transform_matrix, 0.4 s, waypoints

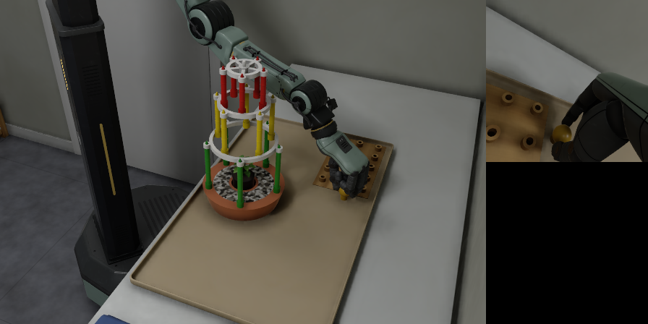R 389 -668 42, 0 0 -100, 42 -91 0, 15, tips 19 31 149, 21 78 151, 8 53 89, -13 48 80. Base. Camera -276 -1494 907, 33 72 -60, 91 -41 0
matrix: 0.907 0.422 0.003 0.389 0.422 -0.907 0.000 -0.668 0.003 0.001 -1.000 0.042; gripper: 0.015; thumb: 0.019 0.031 0.149; index: 0.021 0.078 0.151; middle: 0.008 0.053 0.089; ring: -0.013 0.048 0.080
base: 0.000 0.000 0.000

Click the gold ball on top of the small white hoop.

matrix: 0.907 0.422 0.003 0.389 0.422 -0.907 0.000 -0.668 0.003 0.001 -1.000 0.043; gripper: 0.000; thumb: 0.021 0.048 0.145; index: 0.023 0.062 0.146; middle: 0.008 0.053 0.085; ring: -0.013 0.048 0.075
base: 0.000 0.000 -0.001
